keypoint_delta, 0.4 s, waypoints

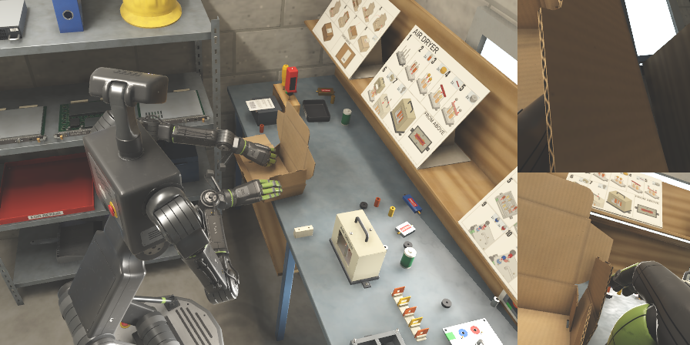R 70 1187 1215, 59 64 50, 74 -67 -2, 96, tips 15 -12 123, 21 104 125, 4 106 125, -12 107 122, -28 103 103. L 97 1253 1455, 52 63 58, -77 5 64, 0, tips 7 -38 123, 20 -51 124, 5 -52 125, -12 -52 122, -30 -52 110. Base. Camera 2121, 3 67 74, 100 -4 0

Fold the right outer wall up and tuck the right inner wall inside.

R544483532451505504468529533t500500500i501505498m500501500r500500500l500501499 L499513501494504499494505499t509481493i500507497m500504498r501504498l501502499 B500500500
